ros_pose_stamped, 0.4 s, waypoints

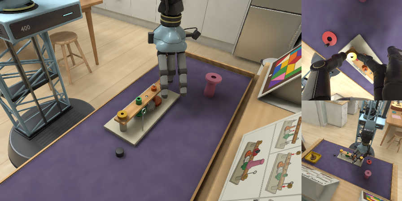R 706 71 901, 0 0 -100, 66 -75 0, 29, tips 0 -27 175, 30 107 171, 0 25 178, -30 105 171. Camera 934 -464 1277, -35 67 -65, 87 49 4
pose: {position: {x: 0.7055, y: 0.0707, z: 0.9008}, orientation: {x: 0.936, y: 0.353, z: 0.002, w: 0.001}}
gripper: {position: 0.0291}
thumb: {thumb_x: 0.0000, thumb_y: -0.0271, thumb_z: 0.1754}
index: {index_x: 0.0303, index_y: 0.1066, index_z: 0.1708}
middle: {middle_x: 0.0000, middle_y: 0.0253, middle_z: 0.1777}
ring: {ring_x: -0.0303, ring_y: 0.1054, ring_z: 0.1713}

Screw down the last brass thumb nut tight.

pose: {position: {x: 0.7053, y: 0.0700, z: 0.9015}, orientation: {x: 0.714, y: 0.700, z: 0.002, w: 0.001}}
gripper: {position: 0.0312}
thumb: {thumb_x: 0.0000, thumb_y: -0.0285, thumb_z: 0.1755}
index: {index_x: 0.0303, index_y: 0.1186, index_z: 0.1628}
middle: {middle_x: 0.0000, middle_y: 0.0256, middle_z: 0.1779}
ring: {ring_x: -0.0303, ring_y: 0.1184, ring_z: 0.1623}
